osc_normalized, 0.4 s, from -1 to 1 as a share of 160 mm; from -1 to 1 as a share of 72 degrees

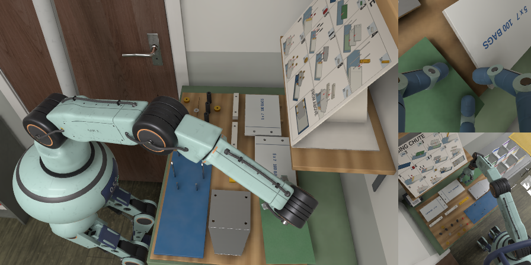R 619 -60 47, 1 58 -82, 87 40 29, 37, tips 0 -29 146, 17 9 143, -24 19 146. Base. Camera 482 -574 932, -12 64 -76, 99 11 -6

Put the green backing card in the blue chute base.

[0.070, -0.039, 0.006, 0.000, 0.000, 0.000, 0.69, 0.000, 0.000, 0.000, 0.000, 0.000, 0.000, 0.000, 0.000, 0.000, 0.000, 0.000, 0.000]
